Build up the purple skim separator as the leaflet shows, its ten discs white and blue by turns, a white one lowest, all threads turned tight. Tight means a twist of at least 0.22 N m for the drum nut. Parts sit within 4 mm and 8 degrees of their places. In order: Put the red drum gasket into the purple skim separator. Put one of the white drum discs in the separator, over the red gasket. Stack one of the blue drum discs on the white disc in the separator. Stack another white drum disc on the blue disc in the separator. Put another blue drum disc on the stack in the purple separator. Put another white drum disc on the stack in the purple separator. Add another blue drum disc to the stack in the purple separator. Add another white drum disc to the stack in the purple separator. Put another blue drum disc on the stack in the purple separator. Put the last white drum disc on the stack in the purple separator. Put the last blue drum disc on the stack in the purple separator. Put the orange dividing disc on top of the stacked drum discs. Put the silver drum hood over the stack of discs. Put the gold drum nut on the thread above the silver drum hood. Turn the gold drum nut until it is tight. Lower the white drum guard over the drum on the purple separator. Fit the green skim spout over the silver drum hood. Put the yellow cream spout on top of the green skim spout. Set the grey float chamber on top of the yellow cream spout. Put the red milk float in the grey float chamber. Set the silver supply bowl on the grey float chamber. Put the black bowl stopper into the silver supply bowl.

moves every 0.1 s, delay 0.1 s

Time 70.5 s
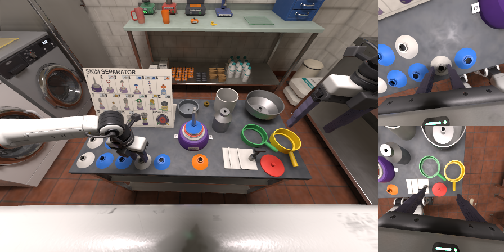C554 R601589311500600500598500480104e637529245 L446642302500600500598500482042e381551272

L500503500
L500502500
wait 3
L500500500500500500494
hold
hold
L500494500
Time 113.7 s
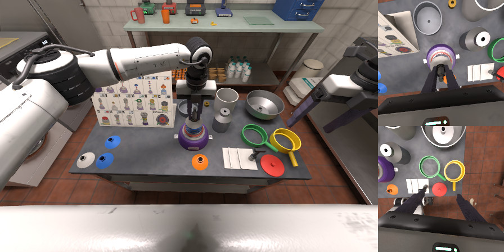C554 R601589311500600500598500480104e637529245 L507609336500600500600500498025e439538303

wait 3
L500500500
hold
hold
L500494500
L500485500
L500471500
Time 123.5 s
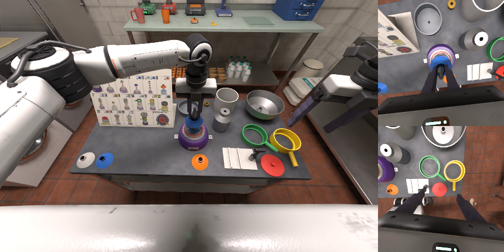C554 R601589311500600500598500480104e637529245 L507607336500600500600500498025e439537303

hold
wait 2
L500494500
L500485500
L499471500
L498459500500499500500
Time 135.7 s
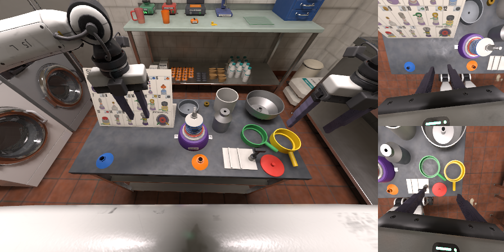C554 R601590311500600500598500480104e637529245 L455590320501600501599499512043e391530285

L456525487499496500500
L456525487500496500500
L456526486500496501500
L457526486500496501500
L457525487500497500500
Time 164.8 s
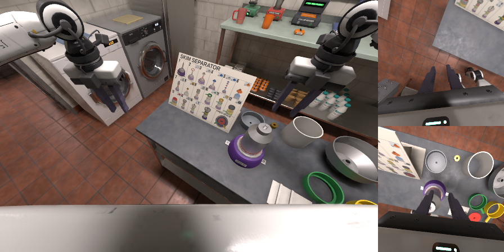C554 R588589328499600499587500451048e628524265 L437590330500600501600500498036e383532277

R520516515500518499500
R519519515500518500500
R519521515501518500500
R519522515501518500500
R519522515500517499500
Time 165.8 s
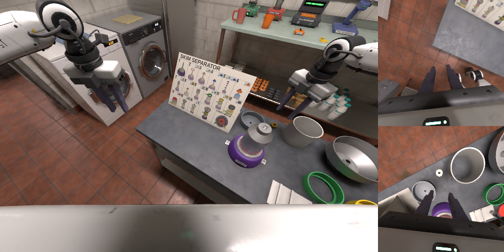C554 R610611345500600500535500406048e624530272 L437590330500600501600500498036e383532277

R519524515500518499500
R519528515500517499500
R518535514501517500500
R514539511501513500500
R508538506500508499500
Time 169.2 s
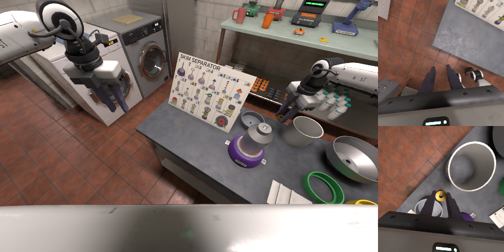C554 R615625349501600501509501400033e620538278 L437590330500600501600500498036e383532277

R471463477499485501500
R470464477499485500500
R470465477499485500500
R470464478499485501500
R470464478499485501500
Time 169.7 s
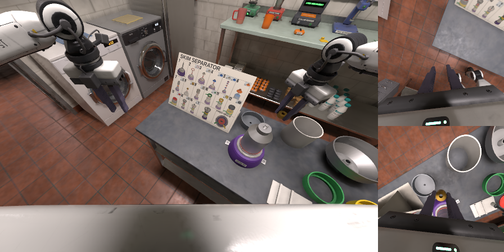C554 R599604337501600501536501407033e627529268 L437590330500600501600500498036e383532277

R470465477499485500500
R469466476499484500500
R468470475499484501500e498487499
R465481474499484501500
R464492473499484501500
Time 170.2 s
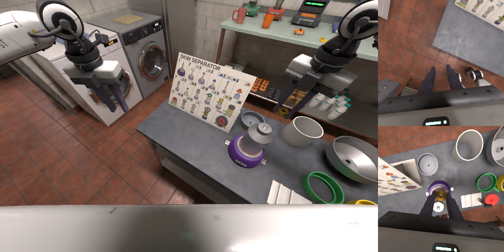C554 R584588325501600501560501420033e629523264 L437590330500600501600500498036e383532277

R471501477499487500500
R480506484499491500500
R489508493
R496507498
R499504500
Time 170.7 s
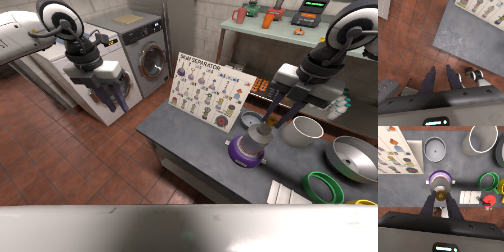C554 R571588315501600500575500434033e627522266 L437590330500600501600500498036e383532277

hold
hold
R500504500
R499509500
R499510500
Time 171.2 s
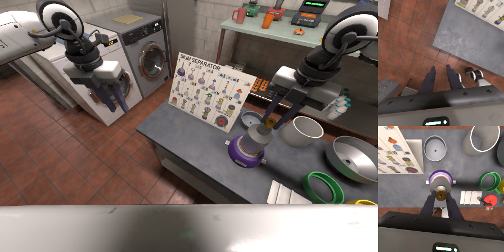C554 R571590315500600500575500434033e627522266 L437590330500600501600500498036e383532277

R500508501501500501500
R500506501
R500505500500500500500
R500503500
hold
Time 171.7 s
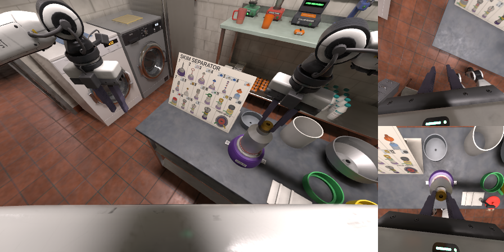C554 R570594315500600501575501434033e628524266 L437590330500600501600500498036e383532277

hold
R500502500500513500500
R500502500500528500500e499496500
R500502500500541500500
R500502500500550500500
R500502500500553501500
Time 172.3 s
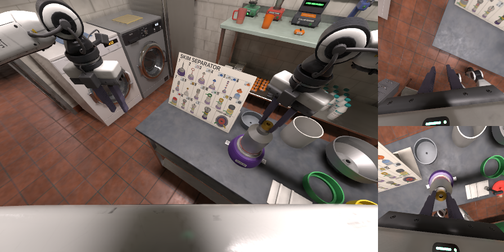C554 R570594315500600501545501411033e628523266 L437590330500600501600500498036e383532277

R500502500500553501500
R500502500500554500500e500497500
R500502500500554500500
R500502500500554501500
R500502499500554501500e500496498
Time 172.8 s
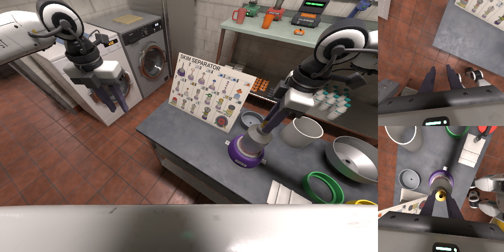C554 R570594315500600501457501410033e627522266 L437590330500600501600500498036e383532277

R500502499500553500500
R500502499499553500500
R500502499500554501500
R500502499500554501500
R499501499499554501500e499498501
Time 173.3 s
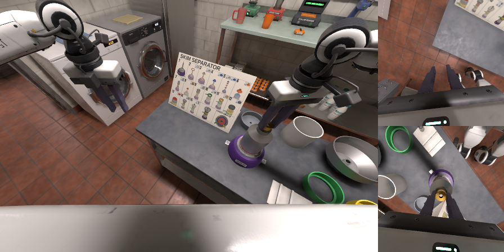C554 R571594315500600501400500500033e627521266 L437590330500600501600500498036e383532277

R499501499499554501500
R499501499500553501500
R499501499500553500500e499496500
R499501499500554501500
R499501499500554501500
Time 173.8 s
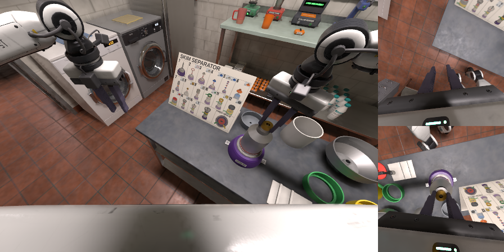C554 R571594315500600501439499579033e627520266 L437590330500600501600500498036e383532277

R499501500500553501500e499496500
R499502500500550501511
R499502500500535501500
R499501500500519500500
R499501500500508500500
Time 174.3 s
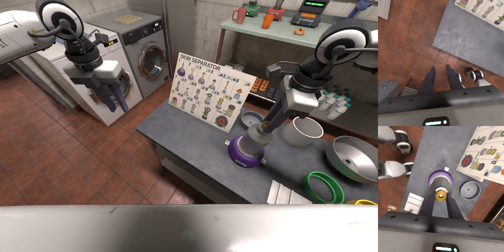C554 R571594315500600501531499595033e627519266 L437590330500600501600500498036e383532278

hold
hold
hold
hold
R500500500500486500500
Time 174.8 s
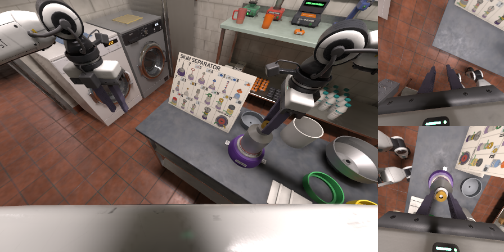C554 R570594315500600501541499591044e627519266 L437590330500600501600500498036e383532277

R500500500500471500500
R500500500500461500500
R500500500500453499500e500499500
R500500500500449499500
R500500500500449500500
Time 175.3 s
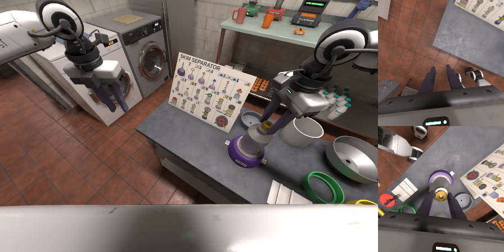C554 R570594315500600501485499599044e627519266 L437590330500600501600500498036e383532277

R500500500500449500500
R500500500500449500500e500500500
R500500500500449499500
R500499500500448499500
R500500500500448500500
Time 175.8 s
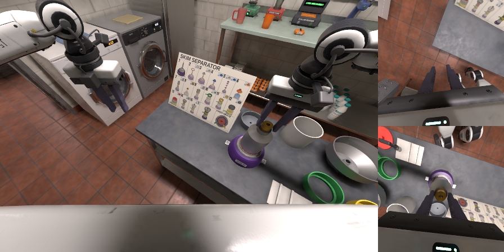C554 R570594315500600501406500533044e627520266 L437590330500600501600500498036e383532277

R500500500500449500500
R500500500500449500500e500500500
R500500500500449500500
R500500500500449500500
R500500500500449500500
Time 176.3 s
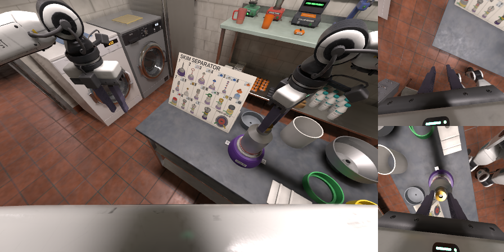C554 R570594315500600501420500439044e627522266 L437590330500600501600500498036e383532277

R500500500500449500500e500500500
R500500500500449499500
R500499500500448499500
R500500500500448500500
R501500500500449500500e500499499
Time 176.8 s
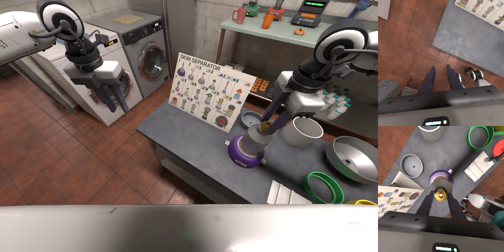C554 R570594315500600501497501400044e628523266 L437590330500600501600500498036e383532277

R500500500500449500500
R499499500500449500500
R500500500500449499500
R501500500500449499500
R500500500500449500500e500500500
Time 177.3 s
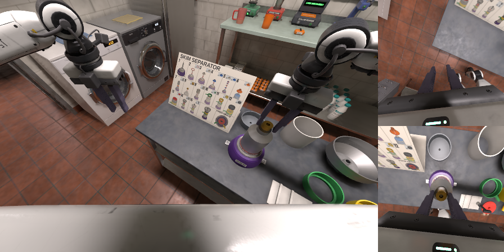C554 R570594315500600501587500451044e628524266 L437590330500600501600500498036e383532277

R500500500500449500500
R500499500500448499500
R500500500500448499500
R500500500500452500484e500498499
R500500500500466500500
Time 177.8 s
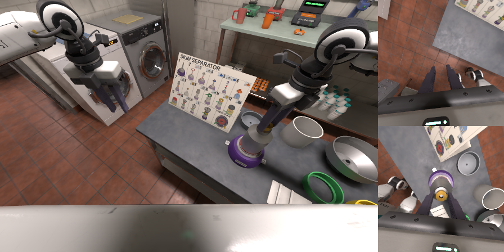C554 R570594315500600501589500545044e628525266 L437590330500600501600500498036e383532277

R500499500500482500500
R500500500500493500500
R500500500500498500500
hold
hold
R500500499500500500494
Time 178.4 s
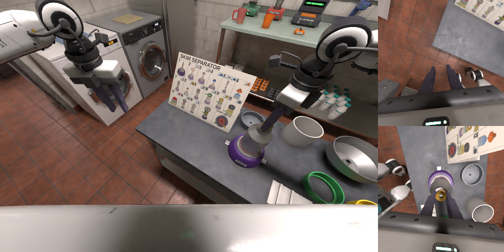C554 R570593315500600501575500566032e628524266 L437589330500600501600500498036e383532277

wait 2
R500500500500514500500
R500501500500529500500
R500501499500540500500
R500501499500547500500
R499501499500550501500e500496499
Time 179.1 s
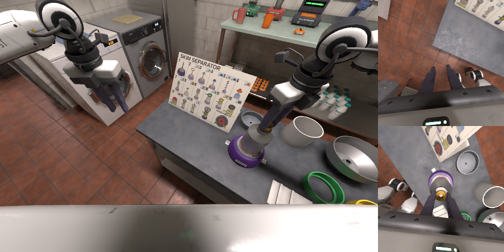C554 R570593315500600501597500524032e628524266 L437589330500600501600500498036e383532277

R499501499500551501500
R499501499500552501500
R499501499500552501500
R499501499500551501500
R499501499500551501500e500497499
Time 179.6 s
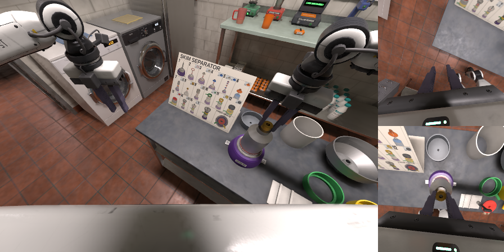C554 R570594315501600501580500440032e628524266 L437590330500600501600500498036e383532277

R499501500500551501500
R499501500500551501500
R499501500501552501500
R499501500501552501500e501497498
R499500500501551501500
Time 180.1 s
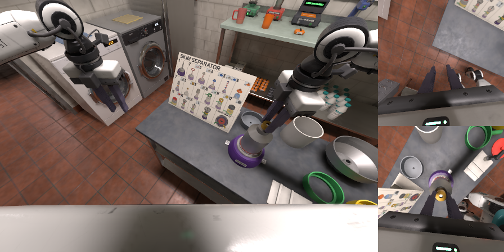C554 R570594315501600500484500401032e627523266 L437589330500600501600500498036e383532277

R499500500501551501500
R499500500500551501500
R499500500500551501500e500498499
R499500500501552501500
R499500500500552501500
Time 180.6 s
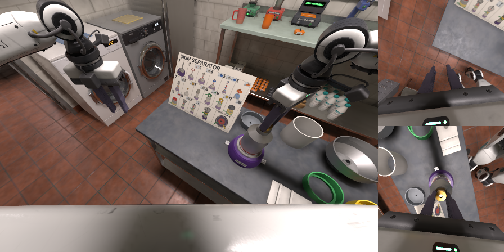C554 R570594315500600500409500458032e627522266 L437590330500600501600500498036e383532277

R499500500500551501500e499496500
R499500500500551500500
R499500500500551501500
R500500500500552501500
R500500500500552500500e500496499
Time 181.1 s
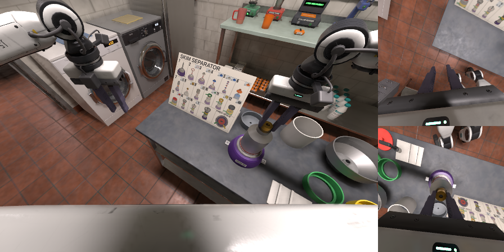C554 R570594315500600500415500553032e627521266 L437590330500600501600500498036e383532277

R500500500500551500500
R500500500500551501500
R500500500500551501500
R500500500500552500500e500496499
R500500500500549500512
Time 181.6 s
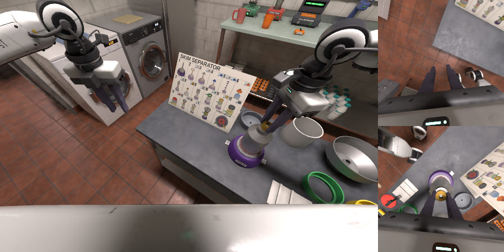C554 R570594315500600500497500600032e627520266 L437590330500600501600500498036e383532277

R500500500500534500500
R500500500500518500500
R500500500500508500500
hold
hold
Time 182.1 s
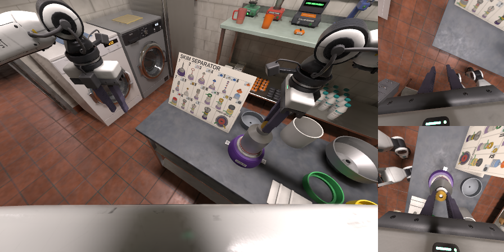C554 R570594315500600500542500591032e627519266 L437590330500600501600500498036e383532277

hold
hold
hold
hold
hold
R500500500500486500500
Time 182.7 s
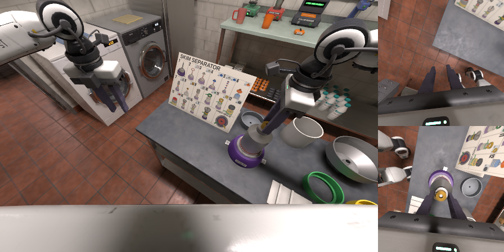C554 R570594315500600500542500591044e627519266 L437590330500600501600500498036e383532277

R500500500500471500500
R500500500500460500500e500500500
R500500500500453500500
R500500500501450500500
R500501500501449499500
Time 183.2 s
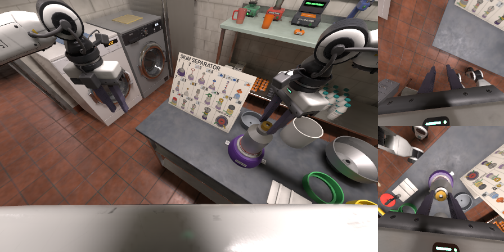C554 R570594315500600500476500597044e627520266 L437590330500600501600500498036e383532277

R500500500500448499500e499499501
R500500500500448500500
R500500500500449500500
R500500499500449499500
R500500500500449500500e500500500
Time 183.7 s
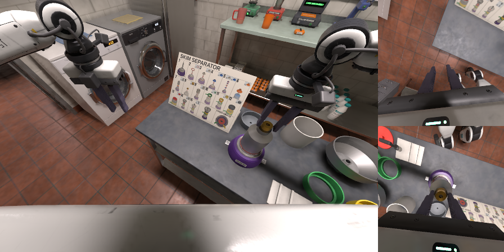C554 R570594315500600501409499542044e627521266 L437590330500600501600500498036e383532277

R500500500500449500500
R500500500500449500500
R500500500500449500500
R500500500500449500500e500500500
R500500500500449500500
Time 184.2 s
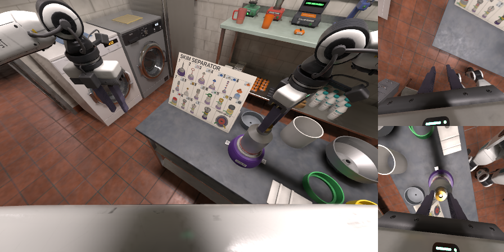C554 R570594315500600501420500440044e627522266 L437590330500600501600500498036e383532277

R500500500500448500500
R500500500500448499500
R500500500500449499500e500499500
R500500500500449500500
R500500500500449500500
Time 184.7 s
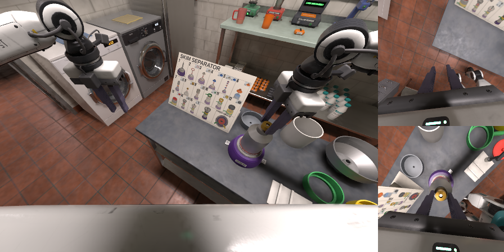C554 R570594315500600501507501400044e627522266 L437590330500600501600500498036e383532277

R500500500500449500500
R500500500500449500500e500500500
R500500501500449500500
R500500500500449499500
R500500500500448499500
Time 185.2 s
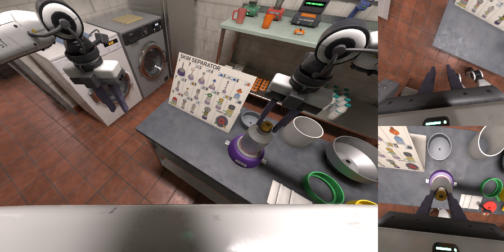C554 R570594315499600500587501450044e628524266 L437590330500600501600500498036e383532277

R500500500500448500500e500500500
R500500500500449500500
R500500500500449500500
R500500500500452499484
R501500500500466499500
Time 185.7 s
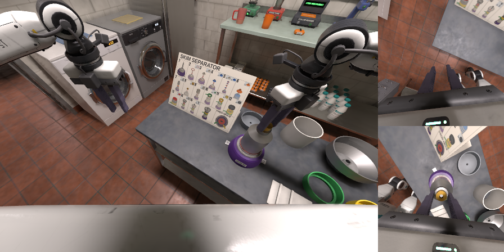C554 R570594315500600500589500545044e628525266 L437590330500600501600500498036e383532277

R500500500500481500500
R500500500
hold
R499500500500500500500
hold
R500500500500500500493
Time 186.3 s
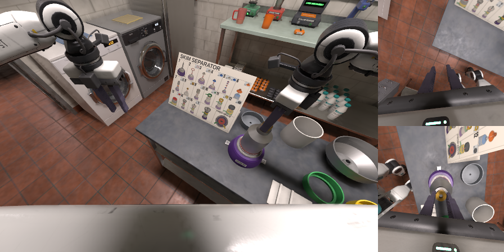C554 R570594315500600500575500566033e628526266 L437590330500600501600500498036e383532277

Re500496499
hold
hold
hold
R500500500500513500500
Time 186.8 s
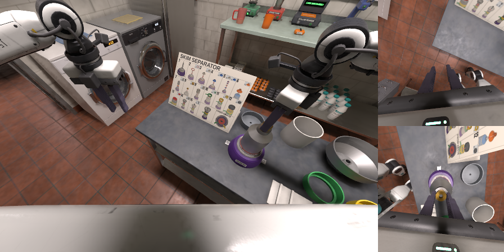C554 R570594315500600500575500566033e628524266 L437589330500600501600500498036e383532277

R500500500500528500500
R499500500500540500500
R499500500500548501500
R499500499500551501500e500497499
R499500499500551500500
